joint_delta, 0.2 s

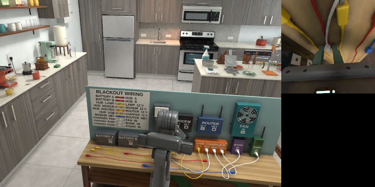R joints 9 29 91 42 65 -107, 508 20 17, 12 59 -80, -98 20 0, 23. Torso joints 313. Base. Camera -682 6 983, 91 10 -40, 12 -99 2

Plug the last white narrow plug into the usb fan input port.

R500499500500501501477 B500500500
